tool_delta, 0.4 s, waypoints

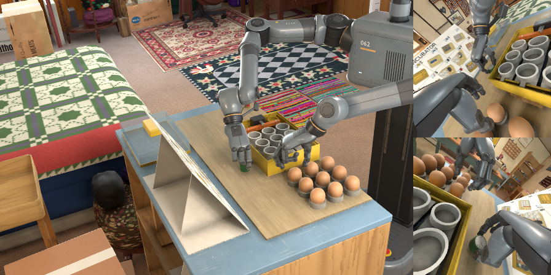R 48 880 1292, 0 100 -1, 12 -1 -99, 15, tips 15 24 123, 25 68 125, 6 44 67, -13 41 58. L 198 831 1202, -1 100 0, 99 1 -12, 53, tips 17 -12 124, 27 -81 125, 6 -81 125, -13 -41 67. Base. Camera 1704, -4 51 86, 100 9 0

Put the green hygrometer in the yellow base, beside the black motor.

R519473432500500489485t504512497i499488497m500501497r500501499 L500500500500500500499t500500500i500500500m500500500r500500500 B500500500
